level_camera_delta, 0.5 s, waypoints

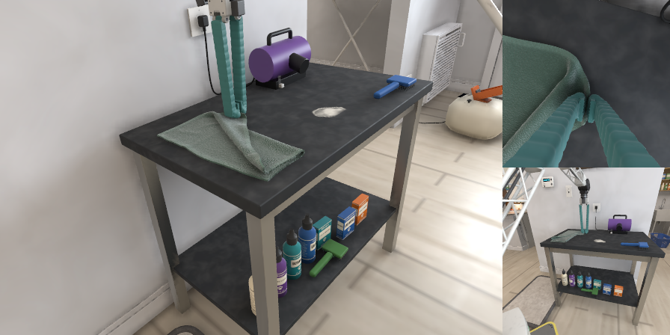R -76 394 1007, -1 100 0, 58 0 82, 4. Camera 1202, -4 51 86, 100 7 0

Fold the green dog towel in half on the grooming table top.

R477455488500513499499
